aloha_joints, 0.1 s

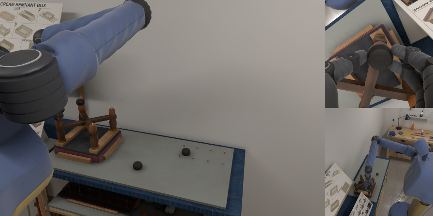R joints 102 5 -105 108 -73 7 138, 605 162 231, -1 0 -100, 58 81 -1, 37, tips 0 -31 176, 15 29 178, -15 29 178. Torso joints 850. Base. Camera -352 -666 801, 87 27 -41, 30 -95 1
[1.772, 0.089, -1.833, 1.878, -1.279, 0.124, 2.401, 0.25, 0.000, -0.031, 0.176, 0.015, 0.029, 0.178, -0.015, 0.029, 0.178, 0.850, 0.000, 0.000, 0.000]

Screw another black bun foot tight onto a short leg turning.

[1.798, 0.083, -1.863, 1.878, -1.246, 0.144, 2.400, 0.27, 0.000, -0.033, 0.176, 0.015, 0.032, 0.178, -0.015, 0.032, 0.178, 0.850, 0.000, 0.000, 0.000]
